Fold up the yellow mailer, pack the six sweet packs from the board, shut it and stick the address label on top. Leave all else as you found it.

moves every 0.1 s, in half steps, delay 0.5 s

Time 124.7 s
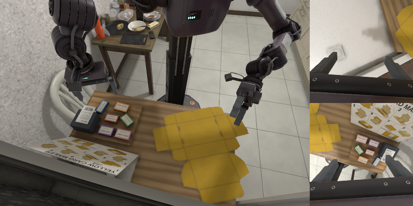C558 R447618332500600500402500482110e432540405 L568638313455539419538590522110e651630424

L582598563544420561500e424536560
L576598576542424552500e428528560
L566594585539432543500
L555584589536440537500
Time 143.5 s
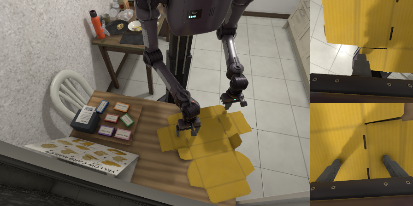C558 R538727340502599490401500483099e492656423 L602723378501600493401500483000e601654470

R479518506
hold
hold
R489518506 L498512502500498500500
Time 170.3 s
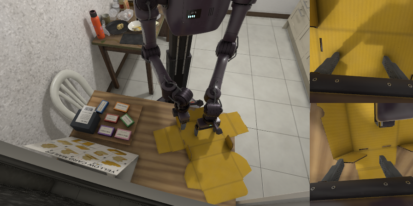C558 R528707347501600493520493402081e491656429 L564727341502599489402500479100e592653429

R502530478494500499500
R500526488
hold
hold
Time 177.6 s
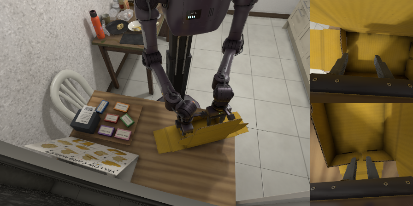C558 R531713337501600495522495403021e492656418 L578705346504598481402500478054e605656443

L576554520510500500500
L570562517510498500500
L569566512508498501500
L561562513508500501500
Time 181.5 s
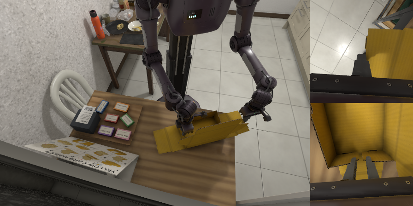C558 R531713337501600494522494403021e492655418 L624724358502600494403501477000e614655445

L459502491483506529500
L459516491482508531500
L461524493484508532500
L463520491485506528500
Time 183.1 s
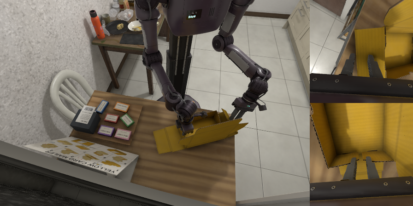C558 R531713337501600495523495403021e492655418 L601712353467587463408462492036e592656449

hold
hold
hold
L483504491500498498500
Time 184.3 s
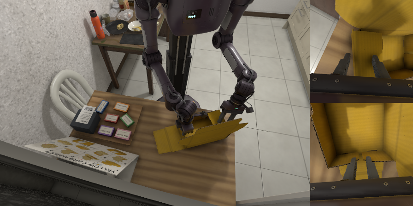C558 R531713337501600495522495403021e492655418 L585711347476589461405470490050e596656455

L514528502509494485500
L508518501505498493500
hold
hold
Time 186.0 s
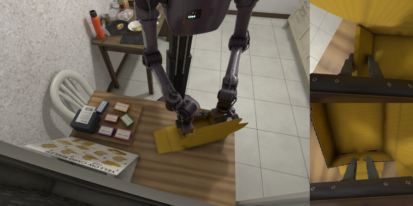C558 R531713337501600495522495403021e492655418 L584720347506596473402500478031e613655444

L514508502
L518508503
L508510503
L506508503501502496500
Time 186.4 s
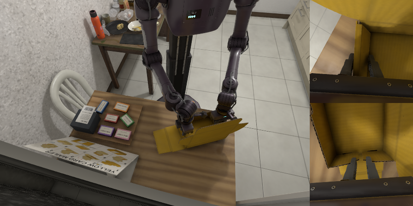C558 R531713337501600495522495403021e492655418 L584725347505597476403500478031e611655444

hold
hold
hold
L504516499485502495508
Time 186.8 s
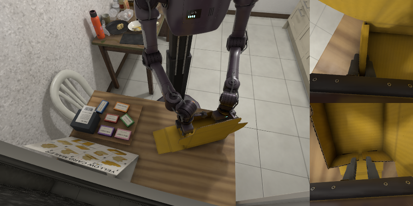C558 R531713336501600495522495403022e492655418 L586725347504597476403499477009e611655444

L505522495471502493500
L505528495467502492500
L507534497471502493500
L505532497475502493500
L506530499477502492508
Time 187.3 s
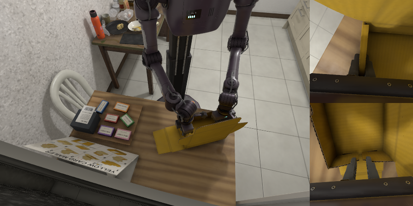C558 R531713336501600495522495403021e492655418 L586725347506597475403500477009e613655444

L506532503483502495500
L503534505
hold
hold
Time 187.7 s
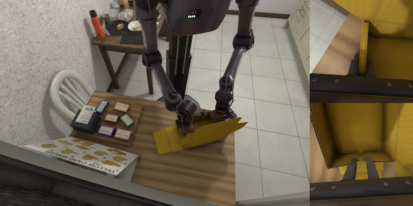C558 R531713336501600495522495403021e492655418 L586727345510590458403500477010e620654446

R495502503 L502528511498502498507
R492482501504502501500 L502522513504502499500
R484468497502508500500 L502520513502502498500
R479462494500518498500 L502518511
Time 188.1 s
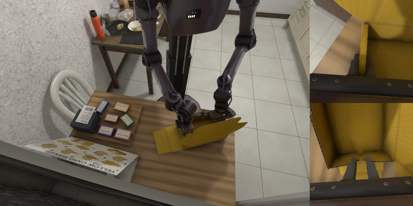C558 R531713336501600495522494403021e492655418 L586726344511587452403500477009e622653445

R468474494501538494500
R459484493501556492500
R451490491501564492500
R447492491501566492500
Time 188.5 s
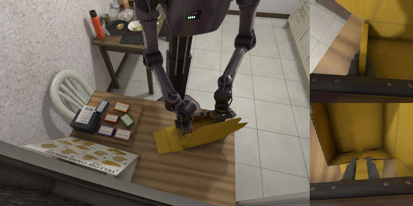C558 R529711336501600496521496402023e493656419 L586727345511589455403500477010e622653446

R445498490501564492500
R445506490501564494497
R445520490501564496500
R443534488500564500500
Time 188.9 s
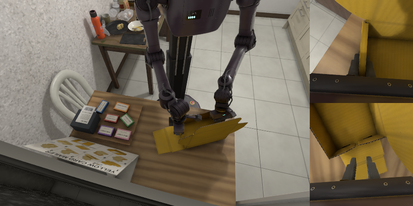C558 R521705334504600496488497401023e496656421 L586727345511589455403500477009e622653446

R441550488502564502497
R439560487502566502500
R439566487502566502497
R443564490502560502500
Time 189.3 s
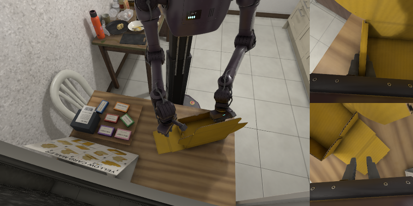C558 R508707331508600494437500422021e496656424 L586727345511589455403500477009e622653446

R465538494502536502497
R490510498
R502500502498500500497
hold
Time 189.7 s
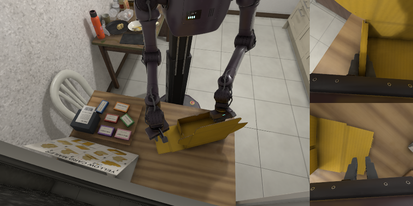C558 R496718329504600493410501457015e492656423 L586727345511589455403500477009e622653446

R502498502500500500497
hold
hold
hold
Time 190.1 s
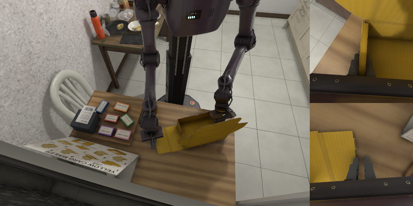C558 R489725327502600494402500478008e491656420 L586727345511589455403500477009e622653446

Re485500495
Re475500493
R500500502e477498492
Re480498488
Re478496486
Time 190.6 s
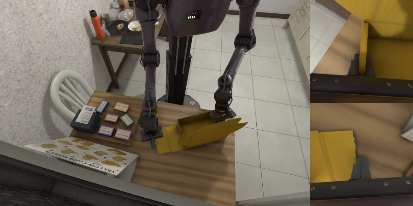C558 R489725327502600494402500478000e491656420 L586727345511589455403500477009e622653446

Re476496484
Re475494481
Re475494479
R502498500e473492479
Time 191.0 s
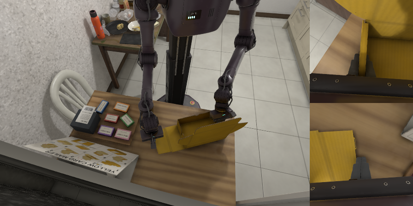C558 R490725327502600494402500478000e487656420 L586727345511589455403500477009e622653446

Re470490476
Re466488474
Re464486471
Re462482471
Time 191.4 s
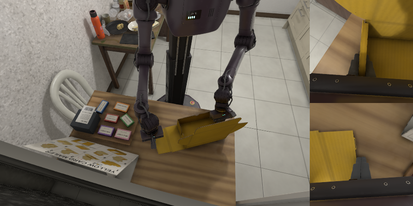C558 R490725327501600494402500478000e481655417 L586727345511589455403500477009e622653446

Re461478471
Re461476469
Re461474469
Re461472469
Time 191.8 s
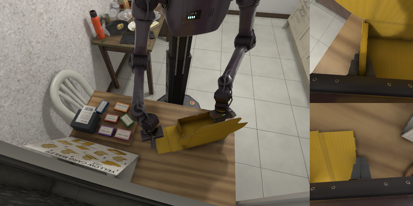C558 R490725327501600493403500478000e472652411 L586727345511589455403500477009e622653446

Re461470467
Re466468465
R502500502e471468468
R502512502502500500500e490480476
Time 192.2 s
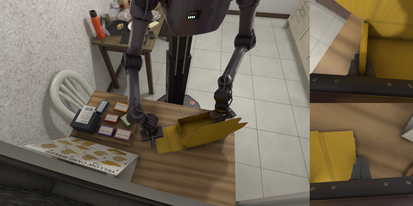C558 R490725327502600493402500478000e463647405 L586727345511589455403500477009e622653446

R502524502504500501500
R509518504
R514504502
R516496503
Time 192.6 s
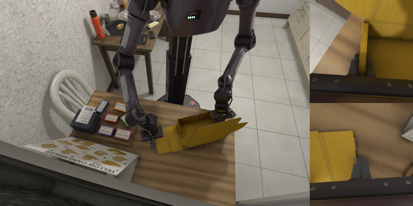C558 R490725327502600494402500478000e455640399 L586727345511589455403500477009e622653446

R516488503
R515474505498500498500e492496499
R519462505496498497500e486494501
R523456506492498497500
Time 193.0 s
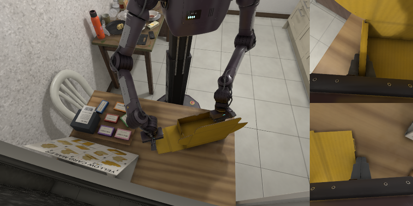C558 R490728327501600495402500478000e456640397 L586727345511589455403500477009e622653446

R527454507491500494500
R531462508494500489500
R535472508495498481500
R539488509497496471500
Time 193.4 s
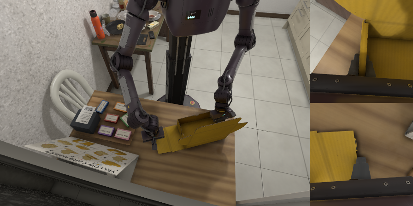C558 R491726328501600495402499478000e456639397 L586727345511589455403501477009e622653446

R543502512498494463500
R547518512499492461500
R541524511498492463500
R537518511497494469500
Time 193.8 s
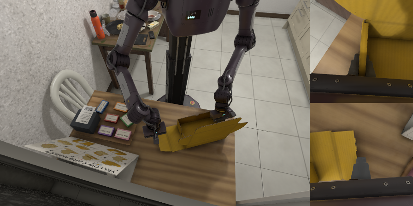C558 R494717328504599490402501478000e452639399 L586727345511589455403500477009e622653446

R533508510496496475500
R539496511495496485500
R537484511495498495514
R531472508494500497500
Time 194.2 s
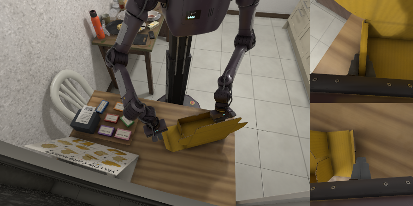C558 R503717330531594489408527473000e450640405 L586727345511589455403500477009e622653446

R527472507492500499534
R526476505490500498500
R526482505490500498533
R528488503492500499500
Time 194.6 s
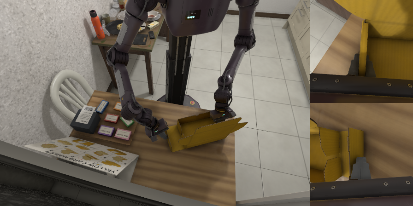C558 R509718332545589487413540470000e450641408 L586727345511589455403500477009e622653446

R532492504494500499500
R540494505
R544496506
R530498503
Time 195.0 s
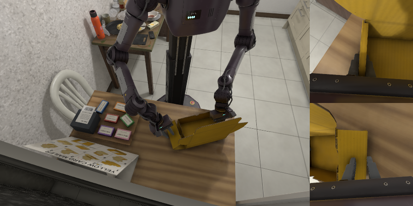C558 R514712333546587482414539468039e449642412 L586727345511589455403500477009e622653446

R512500500
hold
hold
R518504503499500504500
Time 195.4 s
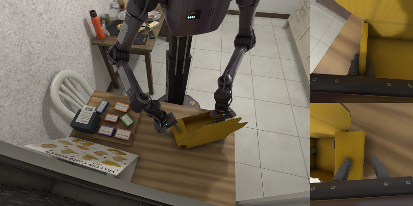C558 R521711334547586479414539466050e452644412 L586727345511589455403500477009e622653446

R536506504499502506500
R542506505498504512500
R535506506495506519500
R527512507495510526500
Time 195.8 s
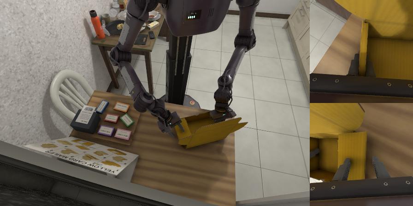C558 R524710334547586479414538466050e452644412 L586727345511589455403500477009e622653446

R521516506497512530500
R512522502498510532500
R502526500500510533500
R494526501501508527500
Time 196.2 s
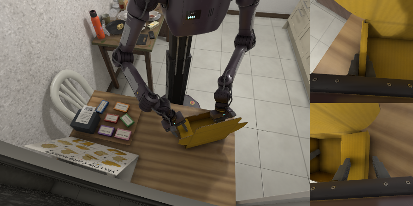C558 R530711334543588478412534467050e456646411 L586727345511589455403500477009e622653446

R488526500501504518500
R490516498500502510500
hold
hold
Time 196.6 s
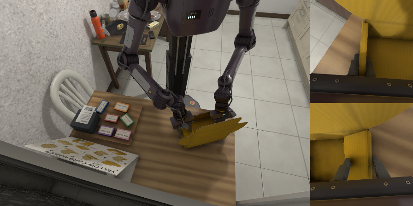C558 R534715335521594473405514474050e462648409 L586727345511589455403500477009e622653446

R500500500500500500480
hold
hold
hold
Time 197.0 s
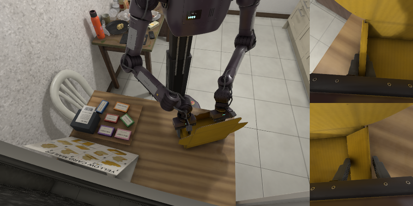C558 R533720335506596473403500477051e466648406 L586727345511589455403500477009e622653446

hold
hold
R500502502
R500512502502500500500
R498524502504500501500
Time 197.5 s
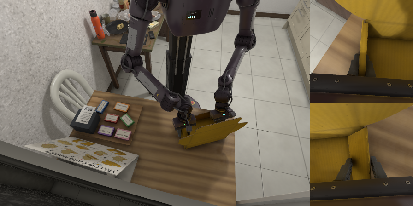C558 R533720335506596473403500478035e466648406 L586727345511589455403500477009e622653446

R498530500504500501500
R496528499504500503469
R492518501
R488508500
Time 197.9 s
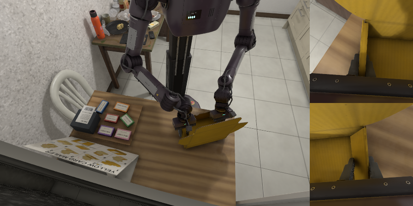C558 R532721335506596474403500478031e466648406 L586727345511589455403500477009e622653446

R484504499
R484502497
hold
hold
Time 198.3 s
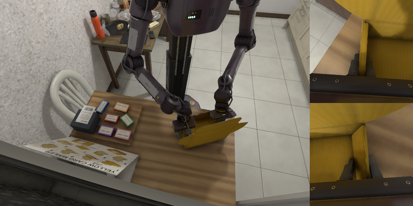C558 R532725335506597476403500477031e468648405 L586727345511589455403500477009e622653446

hold
hold
hold
hold
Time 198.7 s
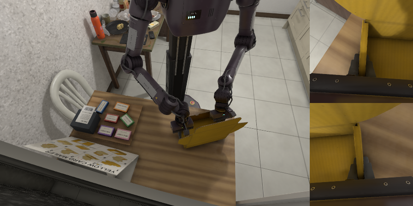C558 R530726335505597476403500477008e466648405 L586727345511589455403500477009e622653446

R501506496487500496508
R501512494471500493500
R501518492465502492500 L501520504494500497500
R501524492469502492500 L502522502489502496500
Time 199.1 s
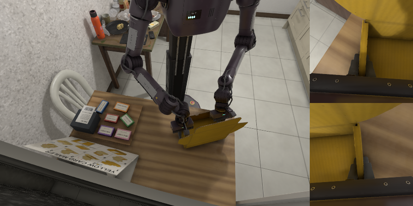C558 R530726335505597476403500477008e466648405 L586727345511589455403500477009e622653446

R501528492475502493500 L500526500485502495500
R501532492475500493508 L500528500485502495508
R501532492477500494500 L500530500
L500530502487502496500
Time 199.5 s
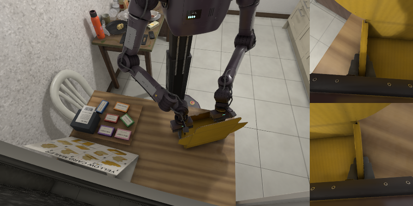C558 R530726334508593465403500477009e462647405 L586727345511589455403500477009e622653446

hold
L500530502
hold
hold
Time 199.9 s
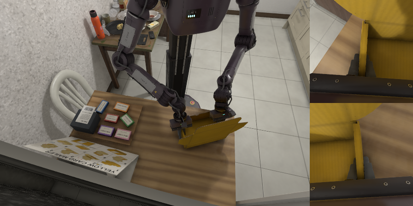C558 R530726332511587453402500478010e456643404 L587726345511588453403500477009e622653445

R498526500492500499490 L500522502492502499490
R498516500494500499500 L499514504494502499500
R498506500496500499500 L499504504
R500498500496500499522e493492495 L499498504496502497522e513494498
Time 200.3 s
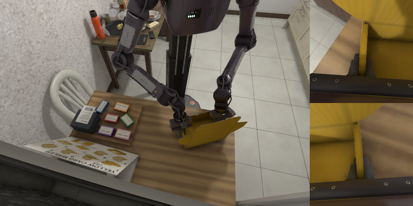C558 R530726332511587452402500478009e456643404 L587726345512587452403501477009e622653445

R500498500 L499496504
L499496504496502499500
hold
R500500502498500500500
